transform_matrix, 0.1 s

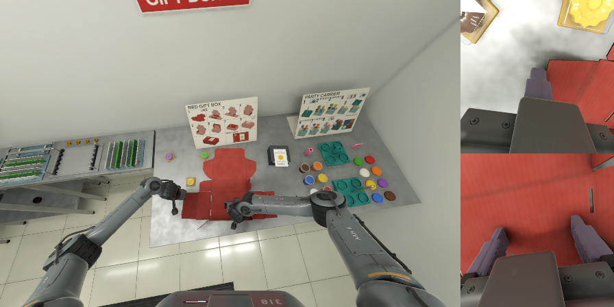R 323 -32 878, 31 0 -95, 0 -100 0, 93. L 351 283 893, 0 2 -100, 1 -100 -2, 0. Base. Head 0 66. Camera 220 0 1806, 41 0 -91, 0 -100 0
right matrix: 0.951 0.003 0.310 0.323 0.003 -1.000 0.000 -0.032 0.310 0.001 -0.951 0.878; gripper: 0.093
left matrix: 1.000 0.010 0.001 0.351 0.010 -1.000 0.017 0.283 0.001 -0.017 -1.000 0.893; gripper: 0.000
base: 0.000 0.000 0.000
head: -0.001 1.151

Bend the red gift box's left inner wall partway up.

right matrix: 0.950 0.004 0.311 0.322 0.004 -1.000 -0.001 -0.032 0.311 0.002 -0.950 0.868; gripper: 0.094
left matrix: 1.000 0.008 0.002 0.350 0.008 -1.000 -0.001 0.267 0.002 0.001 -1.000 0.911
